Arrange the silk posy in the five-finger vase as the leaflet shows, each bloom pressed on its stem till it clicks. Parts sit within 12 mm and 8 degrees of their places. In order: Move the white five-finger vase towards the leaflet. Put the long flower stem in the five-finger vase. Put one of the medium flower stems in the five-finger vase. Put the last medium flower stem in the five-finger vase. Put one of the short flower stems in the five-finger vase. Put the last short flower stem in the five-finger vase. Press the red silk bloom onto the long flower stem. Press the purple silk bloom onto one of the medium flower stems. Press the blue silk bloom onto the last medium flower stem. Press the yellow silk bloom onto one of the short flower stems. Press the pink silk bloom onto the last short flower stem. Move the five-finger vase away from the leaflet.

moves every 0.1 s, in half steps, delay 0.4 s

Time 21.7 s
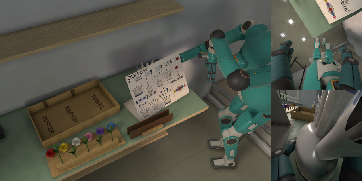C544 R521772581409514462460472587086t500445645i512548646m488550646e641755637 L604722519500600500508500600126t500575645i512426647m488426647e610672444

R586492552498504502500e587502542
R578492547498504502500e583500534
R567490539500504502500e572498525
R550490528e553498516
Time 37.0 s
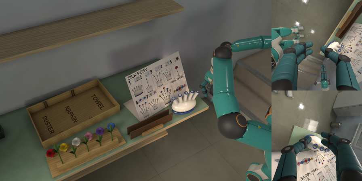C544 R614743514471576442469435431023t500478645i512518647m488519646e706692548 L586699448500600500420500560020t500519645i512482647m488482647e579660375

R531422495538438507500t500495503i500506502m500506502 L500500500
R535420494536436505500
R539418496537436503500
R540420497536438501500m500502501
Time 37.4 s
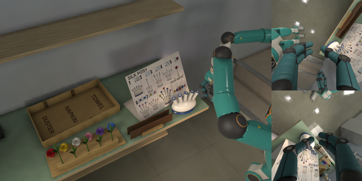C544 R619729512487590457512459410009t500486643i512512645m488512644e701682545 L586699448500600500420500560020t500519645i512482647m488482647e579660375

R538426497531444502500
R528446497523458501500
R517466500516474501500
R507484500507486500500
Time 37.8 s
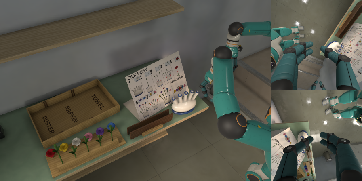C544 R627712512498598481555485418018t500482645i512517646m488518646e699671542 L586699448500600500420500560020t500519645i512482647m488482647e579660375

hold
hold
hold
R500510500 L498508501
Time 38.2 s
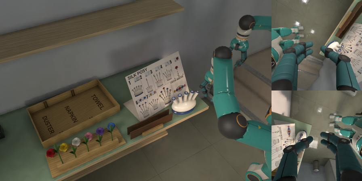C544 R633699512500600499579499438019t500481646i512518646m488518647e699664539 L586699448500600500420500560020t500519645i512482647m488482647e579660375

R497528502499500498500e487536512 L497526502499500498500e481540511
R495546504498500497500e477566522 L495546504498500497500e467572519
R495558504e472582526 L495560504e463588520
R498544501e478572521 L498544501e472576516
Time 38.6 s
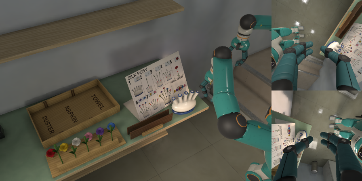C544 R633699512500600500580500440019t500481646i512518646m488518647e699663539 L586699448500600500420500560020t500519645i512482647m488482647e579660375

R503536498e480568517 L503536498e476572515
R505534496e479568515 L505534496e479570515
R503534498e481564511 L503536498e480568517
R502530499501500502500e486548508 L502530499500500503500e485558516
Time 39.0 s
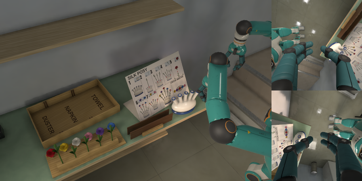C544 R632708513502600498580497440019t500481646i512518646m488518647e695675543 L585708448502600499420502560020t500519645i512482647m488482647e573673378

R502520499e494532505 L502520499e489546516
R503506498501502502500e496518501 L504506499501500502500e496528511
hold
hold
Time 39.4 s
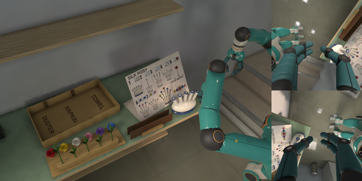C544 R633717512501600499580498440019t500481646i512518646m488518647e691690546 L585716448501600500420501560020t500519645i512482647m488482647e568688381

hold
R498504501
hold
B502501501
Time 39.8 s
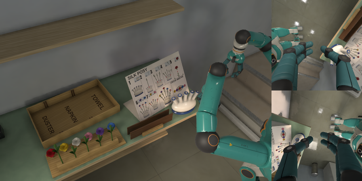C544 R633719512500600500580500440019t500481646i512518646m488518647e690695547 L586719448500600500420500560020t500519645i512482647m488482647e567695383

B506504502
B510508503
L494502499 B515512504
B519515505
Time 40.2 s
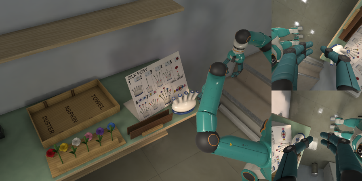C544 R633719512500600500580500440019t500481646i512518646m488518647e690695547 L586719448500600500420500560020t500519645i512482647m488482647e567694383

B523517507
B527520508
B530523509
B534526510
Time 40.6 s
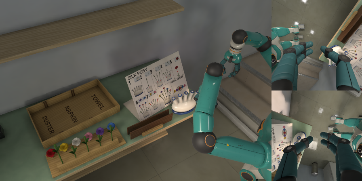C544 R628719511500600500580500440019t500481646i512518646m488518647e684695547 L581718447500600500420500559020t500519645i512482647m488482647e562695382

B537529511
B540531512
B542533513
B545535514
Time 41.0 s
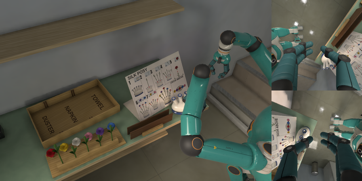C544 R611719510500600499582500442019t500481646i512518646m488518647e667695546 L566718444500600500418500557020t500519645i512482647m488482647e549694379

B547537514
B548538514
B550539515
B551539516
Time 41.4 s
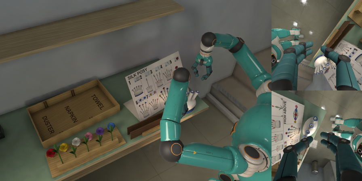C544 R586719506500600500584500445019t500481646i512518646m488518647e640695545 L543718439500600500416500554020t500519645i512482647m488482647e529694373

B551540516
B551540515
B551540515
B551539515
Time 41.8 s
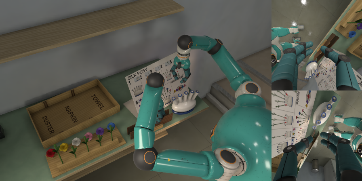C544 R555719500500600500586500449019t500481646i512518646m488518647e608695541 L515718431500600500414500551020t500519645i512482647m488482647e504695365

B550539515
B549538515
B547536514
B545535513
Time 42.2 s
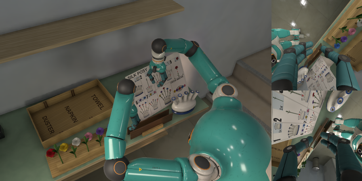C544 R523719493500600500588500453019t500481646i512518646m488518647e574695536 L486719422500600500412500547020t500519645i512482647m488482647e478695355

B542533513
B540531512
B537528511
B534526510
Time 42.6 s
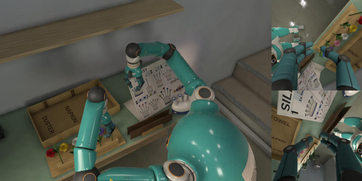C544 R492719484500600500590500457019t500481646i512518646m488518647e541695530 L459719411500600500410500543020t500519645i512482647m488482647e454695345

B530523509
B526521508
B523518507
B519514506
